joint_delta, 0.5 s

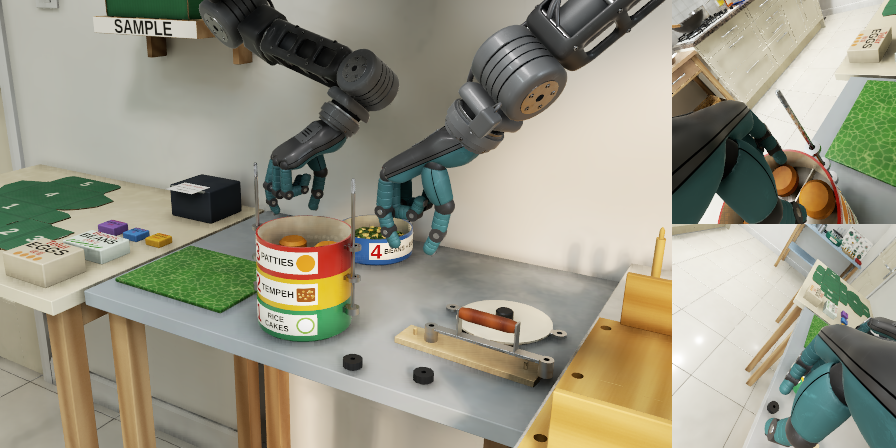R joints -55 92 -59 133 -84 -20 69, -98 -261 1001, 0 0 -100, 0 100 0, 16, tips 15 25 124, 15 69 126, 6 43 74, -10 41 66. L joints 41 8 -112 102 70 -96 -104, 80 30 948, 5 10 -99, 82 -57 -1, 30, tips 14 -16 124, 15 -78 126, 6 -43 74, -10 -40 66. Torso joints 605. Base. Camera -814 -603 1294, 80 50 -33, 53 -85 0

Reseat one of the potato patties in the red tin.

R500500500500502500499499t500500500i500500500m500500500r500500500 L500517506499501506517501t501501500i500500500m500500500r500500500 B500500500
